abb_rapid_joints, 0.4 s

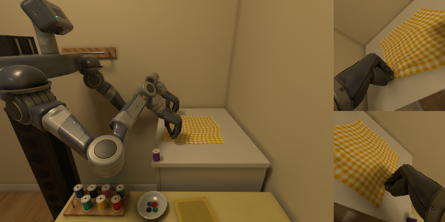R joints 19 69 -72 97 35 -95 64, 526 -34 134, 0 0 -100, 100 -2 0, 0, tips 15 41 124, 22 49 125, 4 46 125, -12 47 122, -28 49 109. L joints 30 40 -33 106 19 -101 13, 526 216 132, 0 0 -100, -100 2 0, 0, tips 14 -38 124, 19 -51 126, 5 -49 125, -12 -47 122, -27 -48 110. Torso joints 480. Camera 518 -667 516, -3 92 -39, 100 2 -2
T_ROB_R: MoveAbsJ [18.9,68.8,-71.9,97.0,34.6,-95.5,64.4], vmax, fine, tool0;
T_ROB_R: g_MoveTo 0.0;
T_ROB_R: Set_thumb [14.9,40.7,124.1];
T_ROB_R: Set_index [22.1,48.5,125.1];
T_ROB_R: Set_middle [4.0,46.1,125.1];
T_ROB_R: Set_ring [-12.3,46.8,121.9];
T_ROB_R: Set_little [-27.9,49.1,109.4];
T_ROB_L: MoveAbsJ [29.9,40.2,-33.4,106.0,19.1,-100.8,13.5], vmax, fine, tool0;
T_ROB_L: g_MoveTo 0.0;
T_ROB_L: Set_thumb [14.0,-38.4,124.5];
T_ROB_L: Set_index [19.1,-50.9,125.7];
T_ROB_L: Set_middle [4.8,-48.7,125.1];
T_ROB_L: Set_ring [-12.5,-47.2,122.0];
T_ROB_L: Set_little [-27.2,-48.5,109.5];
Set_torso [479.8];

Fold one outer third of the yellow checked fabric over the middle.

T_ROB_R: MoveAbsJ [18.7,69.2,-71.4,96.7,35.0,-95.7,64.1], vmax, fine, tool0;
T_ROB_R: Set_thumb [16.2,49.4,121.7];
T_ROB_R: Set_index [20.7,46.0,124.0];
T_ROB_R: Set_middle [4.6,47.6,124.5];
T_ROB_R: Set_ring [-12.3,50.8,121.9];
T_ROB_R: Set_little [-27.9,53.1,109.4];
T_ROB_L: MoveAbsJ [29.6,41.0,-33.1,105.7,19.4,-101.3,13.6], vmax, fine, tool0;
T_ROB_L: Set_thumb [19.1,-70.6,108.6];
T_ROB_L: Set_index [19.2,-31.5,116.7];
T_ROB_L: Set_middle [5.1,-39.8,120.3];
T_ROB_L: Set_ring [-12.4,-47.8,121.9];
T_ROB_L: Set_little [-27.1,-48.5,109.5];
